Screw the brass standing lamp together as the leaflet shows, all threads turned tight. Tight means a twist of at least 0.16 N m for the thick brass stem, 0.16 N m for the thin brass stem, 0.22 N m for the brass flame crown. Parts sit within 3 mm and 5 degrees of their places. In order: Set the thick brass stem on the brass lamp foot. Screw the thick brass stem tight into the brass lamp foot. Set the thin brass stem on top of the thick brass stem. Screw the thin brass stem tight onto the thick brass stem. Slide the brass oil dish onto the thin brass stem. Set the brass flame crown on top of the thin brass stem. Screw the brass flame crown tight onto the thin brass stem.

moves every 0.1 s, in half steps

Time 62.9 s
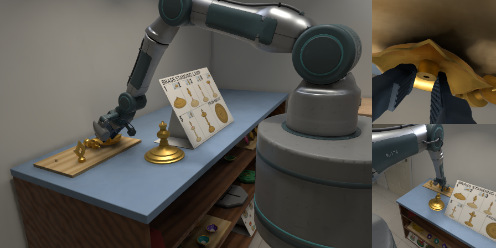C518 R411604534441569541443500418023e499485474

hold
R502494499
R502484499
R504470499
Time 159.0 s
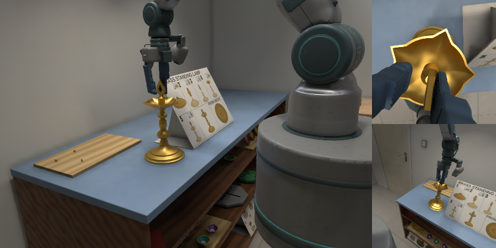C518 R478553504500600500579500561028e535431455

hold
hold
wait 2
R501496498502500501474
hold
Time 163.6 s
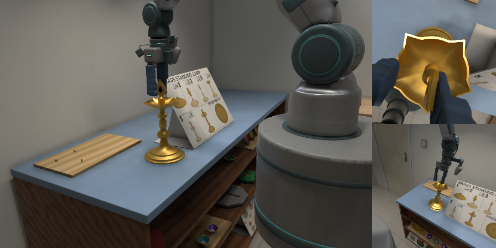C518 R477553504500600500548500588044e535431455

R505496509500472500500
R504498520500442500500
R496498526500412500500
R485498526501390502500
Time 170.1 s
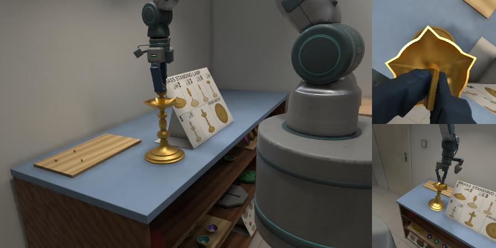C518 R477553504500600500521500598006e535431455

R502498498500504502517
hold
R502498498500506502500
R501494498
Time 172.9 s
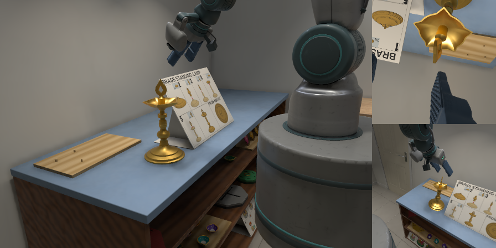C518 R487526494446571545436500423068e574414422

R502498499
hold
hold
hold
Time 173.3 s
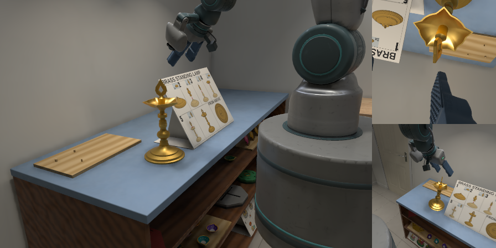C518 R487526494445570546436500423071e574414422

hold
hold
hold
hold
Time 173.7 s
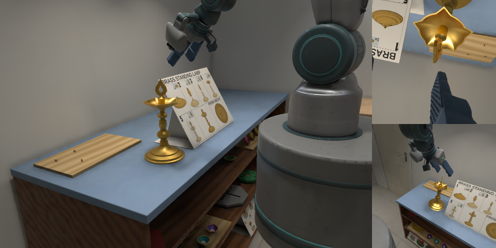C518 R487526494445570546436500423071e574414422

done
